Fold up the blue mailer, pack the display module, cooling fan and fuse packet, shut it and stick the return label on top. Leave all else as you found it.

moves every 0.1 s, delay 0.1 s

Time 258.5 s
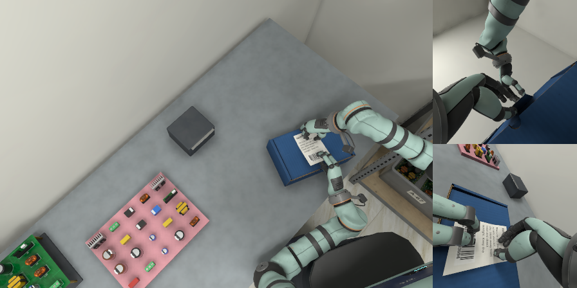C571 R574750343511599497406511532014t513526605i518551606m503553606e655723310 L579747325469551580519586453020t512479605i518447605m503446605e534746238

Ri501510501 L501499496t500496500
Ri501511501 L501499495t500497500
L501499495
L502499495
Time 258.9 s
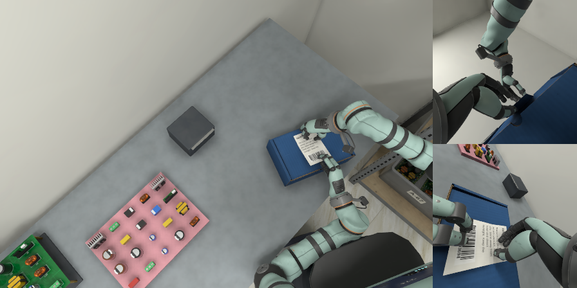C571 R574750344511599497406511532014t513526605i518552605m503552605e655723310 L580747323469551580519586453016t513475605i518447605m503446605e534747236

L502499494
L502499494
L501499495
L501499496
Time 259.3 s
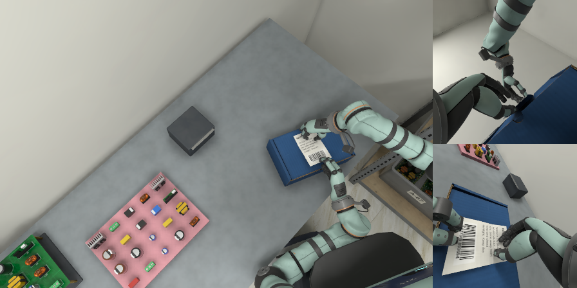C571 R574750344511599497406511532014t513526605i518553605m503553605e655723310 L581747320469551580519586453016t513475605i518447605m503446605e535747235

Ri500510502
L500499499
hold
hold
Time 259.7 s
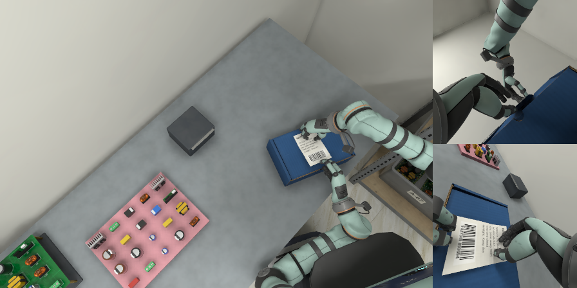C571 R574750344511599497406511532014t513526605i518553605m503553605e655723310 L581747319469551580519586453016t513475605i518447605m503446605e535747234

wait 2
Ri500510503
L499499501
Rm501505502
hold
L499499500
hold
R501503499i501511501m500503501 L501497494
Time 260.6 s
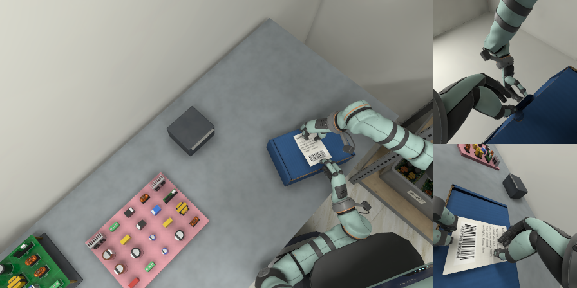C571 R574750343510599496406511532014t513526605i517552606m504554606e655723310 L581747319469551580519586453016t513475605i518447605m503446605e535747234

R502494498 L504494484
R503491491 L494491481497502499500e487501489
R506493480i500500499m499498500 L472487484491505498500e463495489
R506499477i500492499m499497499 L454485488486508498500e446488487
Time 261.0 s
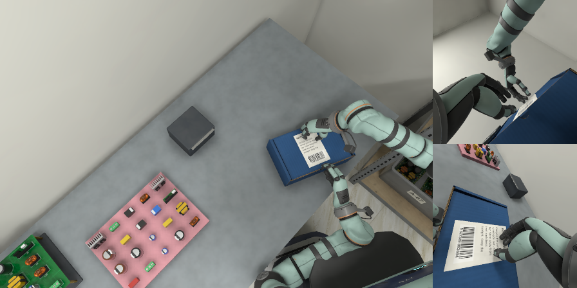C571 R575748341511599496406512532021t513526605i518562607m504556607e657724310 L579745314471555579518584449016t513475605i518447605m503446605e527747230

R504503484i499491499 L445485493485510497500e438480487
R502507492m500498499 L442486496484510496500e436470487
R501509497i500497499 L442486498484510497500e436460488
R501507499 L444486498484510497500e437449488
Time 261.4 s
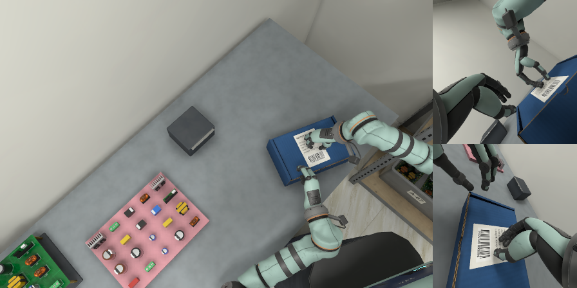C571 R576750335512599496406512532015t513526605i517553606m503553606e659726308 L555739311486573567512568428016t513475605i518447605m503446605e499734223

L446487498484509497500e440438487
L454488498486508498500e452437488
L466490498490506498500e468448490
Rm500502501 L479494499494503499500
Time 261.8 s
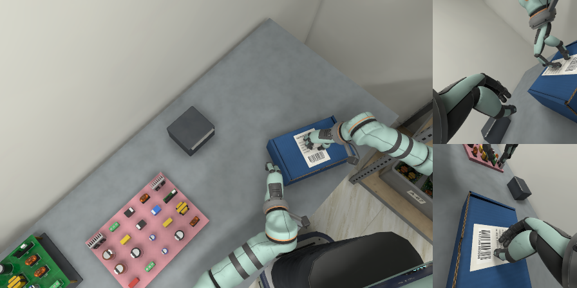C571 R576751335511599496406512532013t513526605i518552605m503552605e660726308 L533735309497586550503550414016t513475605i518447605m503446605e478708218

L492497500497501500500
Ri500502501 L500498500499500500500
hold
hold
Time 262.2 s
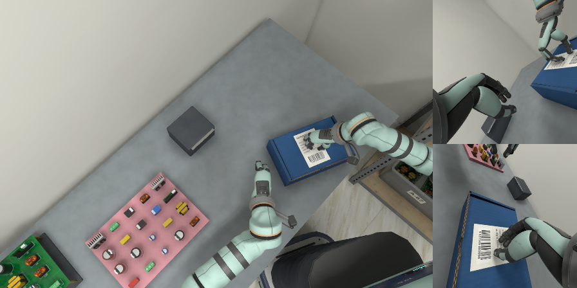C571 R576751335511599496406511532013t513526605i517552605m503552605e659727308 L530734309499588547503547412016t513475605i518447605m503446605e476705217

hold
Ri501502501m501502501
L502499500
Rm500503501
Ri501502502
R502505499
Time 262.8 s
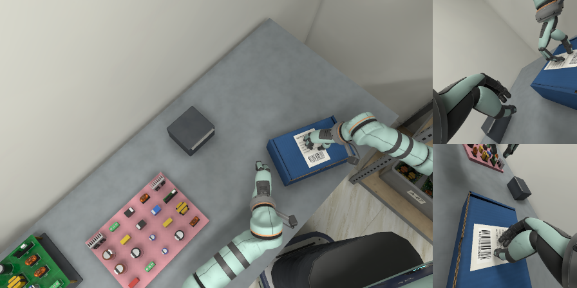C571 R576751335511599496406511532013t513526605i518551606m504553605e660726308 L530734309499588547503547412016t513475605i518447605m503446605e476705217

Ri500503501
R503504499
R503497498
R504489495m500501501
R507489486i500501500m500499500
R510496478i500499500
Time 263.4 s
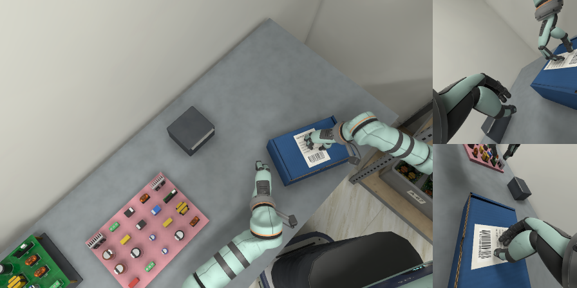C571 R577748334512599496406512532016t513526605i518554606m503555606e661726309 L530734310499588547503547412016t513475605i518447605m503446605e476705217

R509503480i500498499m500498499
R506506488
R503509495
R501509499 L501499500
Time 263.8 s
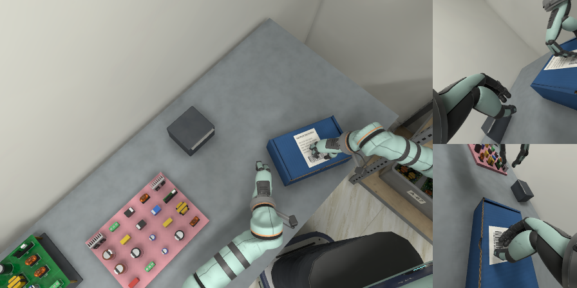C571 R580750327512599496406512532014t513526605i518552605m503553605e664728306 L530734309499588547503547412016t513475605i518447605m503446605e476705217

hold
R502504499
Ri500502501
Rm500502501
Ri500503502
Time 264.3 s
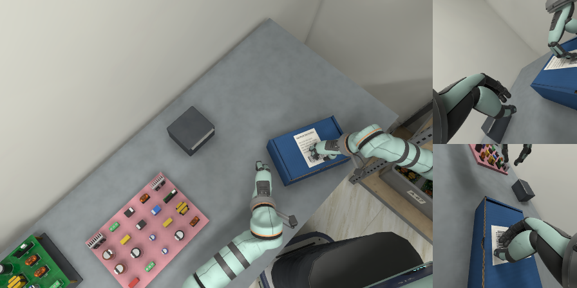C571 R580751327511599496406512532012t513526605i518551604m503551604e664729306 L530734309499588547503547412016t513475605i518447605m503446605e476705217

R502505499e498504495
R502506499i500504502m500502502
R502507499
Rm500503502
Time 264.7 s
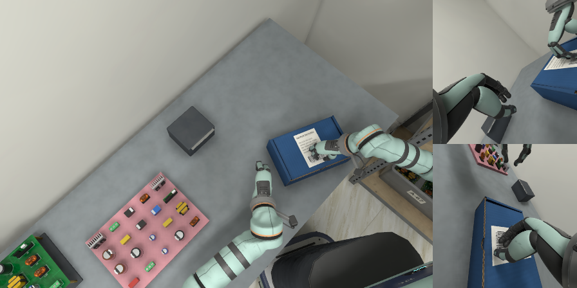C571 R580751327511599497406511532012t513526605i517550605m504551605e664729305 L530734309499588547503547412016t513475605i518447605m503446605e476705217

Ri501506502
Ri501507502
R503505499t500498500i501510502m500506502 Lt500502500i500497500m500498500
R503494499t500492500i501517501m500513501 Lt500508500i500491500m500492500
R504482500t500487500i501524500m500518501 Lt500513500i500486500m500487500
R510470504502503502500t500483500i501521498m500519499 Lt500517500i500483500m500483500
R520465507504506506500t500483500i500513499m500514499 Lt500515500i500485500m500485500
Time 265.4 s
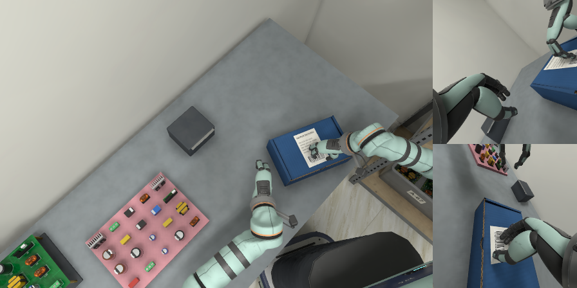C571 R581748327512599496406512532031t513520605i518565606m503563606e664727307 L530734309499588547503547412030t513482605i518439605m503439605e476705217

R535475512507510511500i499504500e536504488 Li500491500
R548487518510515515500m500503500e548516469
R556492521511517517500e553519456
R558493522512517518500e549517449
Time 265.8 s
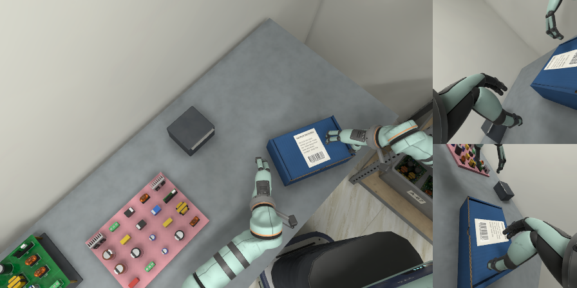C571 R597737334493599508414490549060t513503605i518576605m503576605e685730296 L530734309499588547503547412059t512496605i518425605m503425605e476705217

R557494522512518517500e541515444
R553494521512517516500e531513445
R542495516510514513500
R530497511507510509500
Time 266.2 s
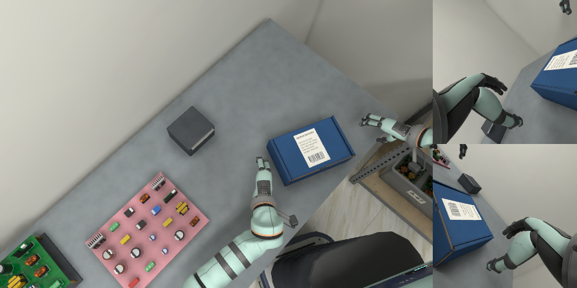C571 R617734343474593526432463563060t513503605i517576605m503576605e698735279 L530734309499588547502547412059t512497605i518425605m503425605e476705217

R516499506504505504500
R505500502
hold
R500499499500501500500
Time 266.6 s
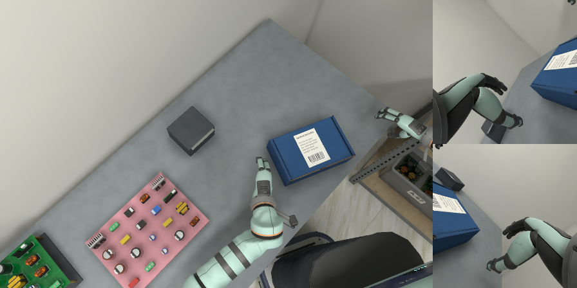C571 R625734347469589535441454566060t513503605i517576605m503576605e701736271 L530734309499588547503547412059t512497605i518425605m503425605e476705217

hold
R500498499
hold
hold
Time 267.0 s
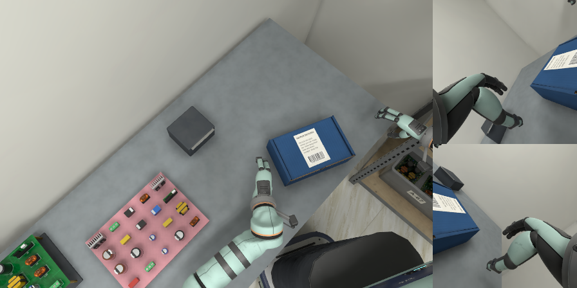C571 R625733347469589535442454567060t513503605i517576605m503576605e700736271 L530734309499588547503547412059t512497605i518425605m503425605e476705217

L500499499
hold
L500498498
hold
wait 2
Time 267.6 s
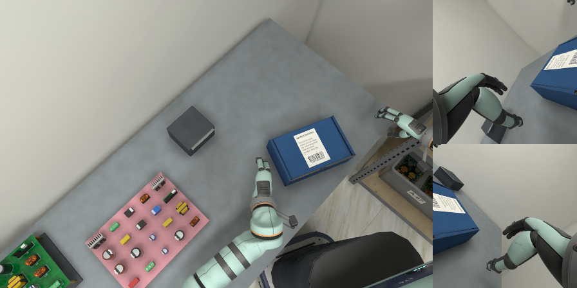C571 R625734347469589535442454567060t513503605i517576605m503576605e700736271 L530734309499588547503547412059t512497605i518425605m503425605e476705217

hold
hold
hold
hold
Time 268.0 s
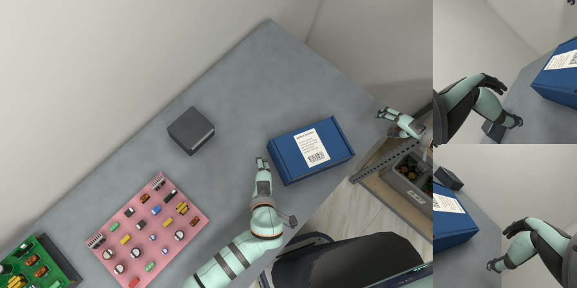C571 R625734347469589535442454567060t513503605i517576605m503576605e700736271 L530734309499588547503547412059t512497605i518425605m503425605e476705217

hold
hold
hold
hold
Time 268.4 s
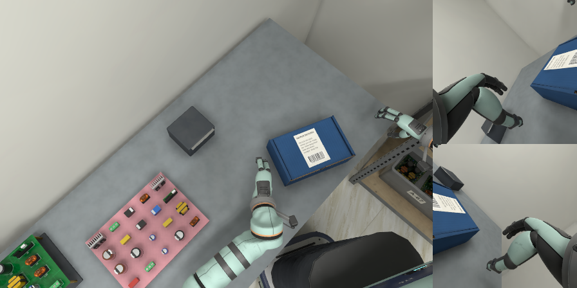C571 R625734347469589535442454567060t513503605i517576605m503576605e700736271 L530734309499588547503547412059t512497605i518425605m503425605e476705217

done
